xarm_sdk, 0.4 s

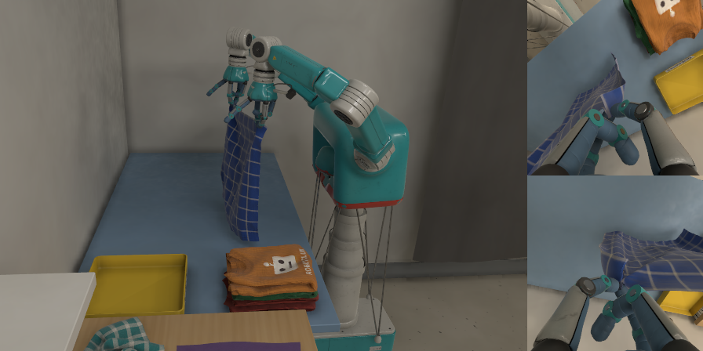R 467 8 400, 7 1 -100, 51 86 4, 0, tips 0 -3 120, -17 0 79, 0 9 122, -98 0 106. L 414 289 405, 5 1 -100, -18 98 0, 0, tips 0 3 119, -17 0 79, 0 -9 123, -98 0 106. Base. Camera 592 1574 786, -14 -91 -38, -99 13 4
right.set_servo_cartesian([466.8, 8.4, 399.7, 177.5, 3.0, 148.9])
right.set_gripper_position(0)
right.move_thumb(0.0, -3.3, 120.0)
right.move_index(-17.3, 0.0, 78.9)
right.move_middle(0.0, 8.9, 122.5)
right.move_ring(-98.1, 0.0, 106.4)
left.set_servo_cartesian([413.6, 288.8, 404.7, 179.9, 2.9, -169.6])
left.set_gripper_position(0)
left.move_thumb(0.0, 2.6, 119.4)
left.move_index(-17.1, 0.0, 79.3)
left.move_middle(0.0, -9.1, 123.4)
left.move_ring(-98.1, 0.0, 106.3)
base.move(0.0, 0.0, 0.0)

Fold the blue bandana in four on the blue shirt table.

right.set_servo_cartesian([405.6, -3.3, 409.1, 179.3, 0.7, 141.9])
right.set_gripper_position(1)
right.move_thumb(0.0, 0.1, 118.0)
right.move_index(-17.3, 0.0, 79.5)
right.move_middle(0.0, 0.8, 118.2)
right.move_ring(-97.8, 0.0, 106.4)
left.set_servo_cartesian([356.2, 278.1, 412.3, 180.0, 0.2, -169.7])
left.move_thumb(0.0, 0.3, 118.3)
left.move_index(-17.3, 0.0, 79.5)
left.move_middle(0.0, -1.4, 119.1)
left.move_ring(-98.3, 0.0, 106.1)
base.move(-0.2, 0.0, 0.0)
